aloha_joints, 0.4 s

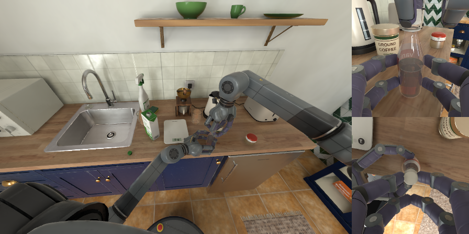R joints 77 37 -72 94 -100 100 -69, 579 -59 142, 0 1 -100, 55 -83 -1, 16, tips 22 -16 175, 22 19 175, -22 6 174, -22 -6 174. L joints -14 13 -16 111 -117 29 -147, 593 -44 49, 71 -67 -21, -68 -73 0, 36, tips 22 28 175, 22 -27 176, -22 -27 175, -22 28 175. Torso joints 636. Camera 130 24 610, 71 22 -67, 29 -96 0
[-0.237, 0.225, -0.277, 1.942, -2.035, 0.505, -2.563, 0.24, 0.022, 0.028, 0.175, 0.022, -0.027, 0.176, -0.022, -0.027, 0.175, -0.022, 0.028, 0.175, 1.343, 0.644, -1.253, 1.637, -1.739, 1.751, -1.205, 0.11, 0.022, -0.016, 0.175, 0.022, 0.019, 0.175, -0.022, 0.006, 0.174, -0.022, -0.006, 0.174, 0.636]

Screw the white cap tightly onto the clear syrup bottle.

[-0.237, 0.225, -0.277, 1.941, -2.036, 0.504, -2.564, 0.14, 0.022, 0.015, 0.171, 0.022, -0.007, 0.168, -0.022, -0.007, 0.168, -0.022, 0.007, 0.168, 1.321, 0.601, -1.225, 1.627, -1.769, 1.768, -0.390, 0.01, 0.022, 0.013, 0.159, 0.022, -0.025, 0.148, -0.022, -0.033, 0.146, -0.022, 0.033, 0.146, 0.636]
